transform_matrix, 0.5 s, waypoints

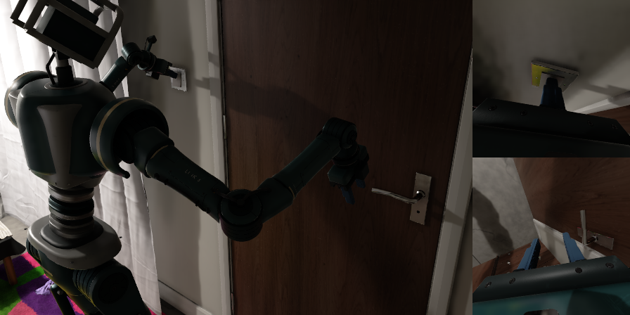R 440 -580 1076, 45 -2 -90, 90 0 45, 45. L 599 269 1213, 85 3 -53, 4 -100 0, 0. Camera -547 -1076 1666, 67 61 -41, 66 -75 -3
right matrix: 0.011 0.895 0.445 0.440 1.000 -0.005 -0.016 -0.580 -0.012 0.445 -0.895 1.076; gripper: 0.045
left matrix: 0.530 0.042 0.847 0.599 0.025 -0.999 0.034 0.269 0.847 0.003 -0.531 1.213; gripper: 0.000

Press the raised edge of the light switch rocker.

right matrix: 0.012 0.896 0.443 0.442 1.000 -0.005 -0.016 -0.580 -0.012 0.444 -0.896 1.075
left matrix: 0.527 0.043 0.849 0.599 0.026 -0.999 0.034 0.269 0.850 0.004 -0.527 1.212; gripper: 0.001
